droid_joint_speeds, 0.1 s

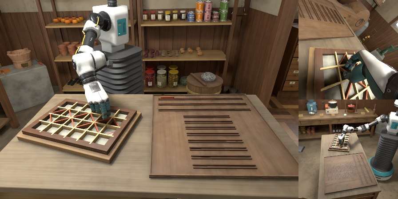R joints 45 47 66 38 -76 2, 553 -616 65, 2 4 -100, 94 -35 1, 13, tips 15 32 124, 21 60 125, 4 60 126, -9 38 59, -21 38 54. Torso joints 305. Base. Camera 1137 -1057 531, -54 68 -50, 79 61 -3

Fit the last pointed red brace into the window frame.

[-0.13, -0.39, 0.60, -0.63, -0.34, 0.74, 0.86, 0.000, 0.000, 0.000, 0.000, 0.000, 0.000, 0.000, 0.000, 0.000, 0.000, 0.000, 0.000, 0.000, 0.000, 0.000, 0.000, 0.000, 0.000, 0.00]
